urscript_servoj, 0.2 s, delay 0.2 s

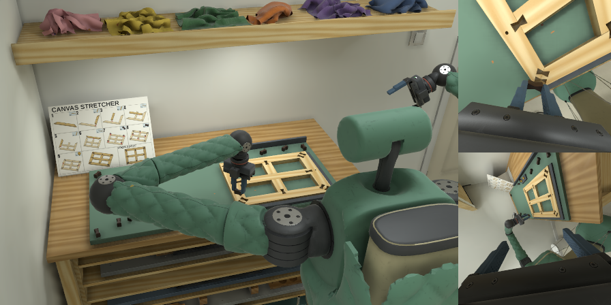R joints 83 83 -66 109 -34 75 -147, 631 -420 360, 3 86 -50, -10 -50 -86, 110. L joints 87 59 -89 130 88 -90 27, 586 223 101, 0 0 -100, -70 -71 0, 29. Torso joints 578. Base. Camera -743 615 1168, 81 -22 -55, -25 -97 0
servoj([1.4432, 1.4523, -1.1543, 1.9004, -0.5872, 1.3097, -2.5577]) # right
rq_move(0) # right
servoj([1.5269, 1.0231, -1.5525, 2.2688, 1.5336, -1.5715, 0.4696]) # left
rq_move(189) # left
set_torso([0.578])
set_base([0.000, 0.000, 0.0000])

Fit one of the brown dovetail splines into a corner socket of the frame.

servoj([1.4442, 1.4526, -1.1536, 1.9029, -0.5877, 1.3084, -2.5554]) # right
servoj([1.5095, 0.9710, -1.5561, 2.2616, 1.5144, -1.5670, 0.5060]) # left
rq_move(213) # left
set_base([0.000, 0.000, -0.0001])
